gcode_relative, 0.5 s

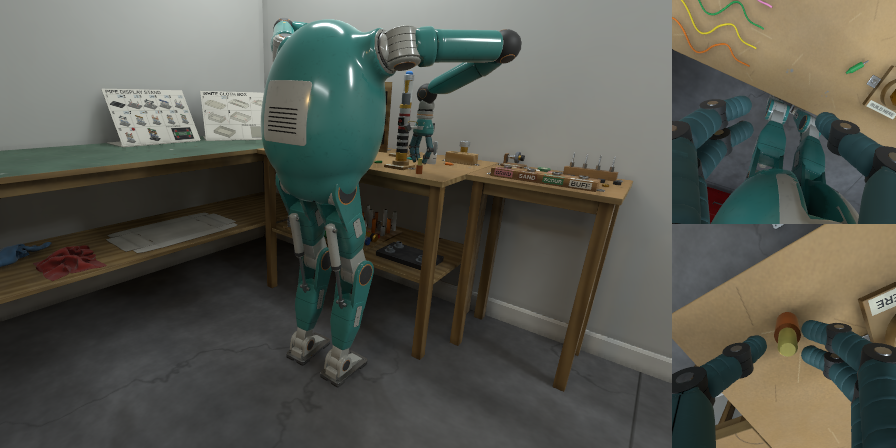R 308 -192 838, -1 -1 -100, 42 91 -1, 28, tips 0 -23 145, 12 22 147, -12 22 147. L 316 179 1022, 1 1 -100, 38 -93 0, 50, tips 0 34 145, 12 -33 146, -12 -33 147. Base. Camera -1064 -870 1074, 75 58 -32, 63 -78 3

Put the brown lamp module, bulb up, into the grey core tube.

T1 G91 G1 X0.0 Y0.0 Z0.0 A0.0 B0.0 C0.0 S10.2
T1 M100 (thumb) 0.0 8.9 -0.1
T1 M100 (index) 0.0 -10.0 0.0
T1 M100 (middle) 0.0 -10.0 0.0
T2 G91 G1 X0.0 Y0.0 Z0.0 A0.0 B0.0 C0.0 S50.6
